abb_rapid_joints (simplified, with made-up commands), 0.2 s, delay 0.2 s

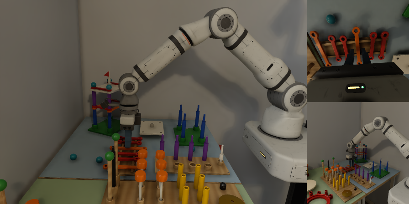R joints -9 46 85 0 49 8, 673 94 38, 0 0 -100, 2 -100 0, 23. Torso joints 404. Camera 585 856 433, 0 -96 -29, -100 -1 4
MoveAbsJ [-8.7,46.2,84.6,0.1,49.1,7.5], v10, fine, tool0;
g_MoveTo 22.7;
Set_torso [403.8];

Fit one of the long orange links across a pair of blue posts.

MoveAbsJ [-8.7,47.7,85.0,0.1,47.3,7.5], v30, fine, tool0;
